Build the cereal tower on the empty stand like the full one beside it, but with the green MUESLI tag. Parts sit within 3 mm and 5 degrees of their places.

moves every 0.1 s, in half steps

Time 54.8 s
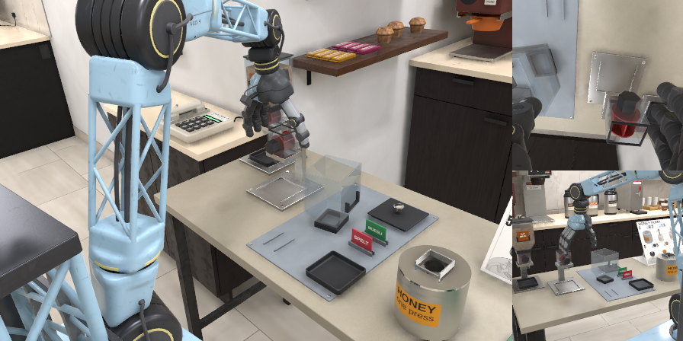C528 R510615519511599511429500570141t500416677i530582679m500581679r470581679e457524408

R590494424491486511500t500499500i500501500m500501500r500501500
R591502428489486509500t500504501i500498500m500498500r500499500
R593508430487486507500t500496498i500502499m500503499r500502499
R588516436489488507500
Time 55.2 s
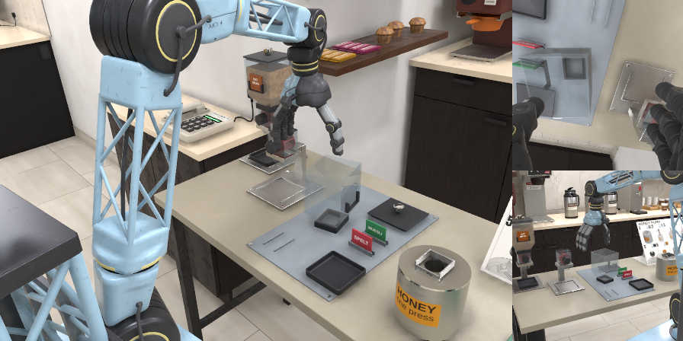C528 R528615504504600505422500562139t500418677i530581679m500580679r470581679e462525407

R581524441491490507500
R562532457491492505500
R537534474494494501500
R515524490
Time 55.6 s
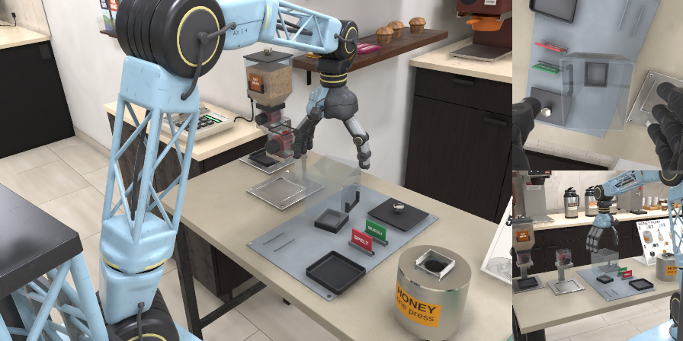C528 R539622497500600500418500558143t500415676i530582678m500582678r470582678e470527408

R504508496
R500500500500500500500
hold
hold
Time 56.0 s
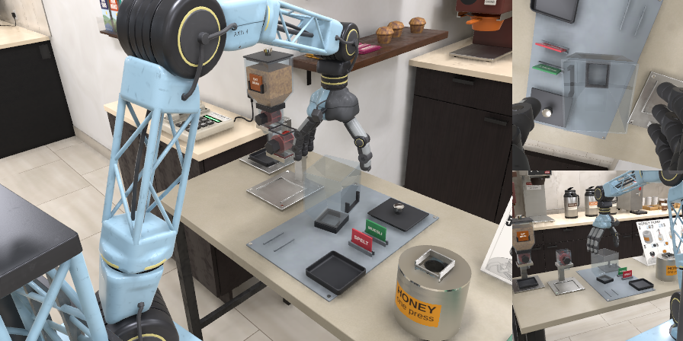C528 R539622496500600500418500558143t500415676i530582678m500582678r470582678e470527408

R500512500t500503500i500498500m500499500r500499500
R500524500t500506500i500495500m500495500r500496500
R500534500500502500500t500509500i500492500m500492500r500492500
R500534500t500511500i500490500m500490500r500490500
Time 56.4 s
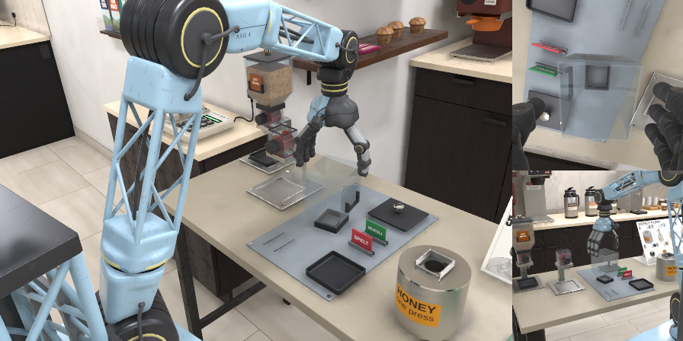C528 R539627496500600500419500558130t500422676i530575678m500576678r470576679e471528409

R500532500i500489500m500490500r500489500
R500528500t500506500i500489500m500489500r500489500
R498526498t500505500i500489500m500489500r500489500
R500522500t500506500i500489500m500489500r500489500
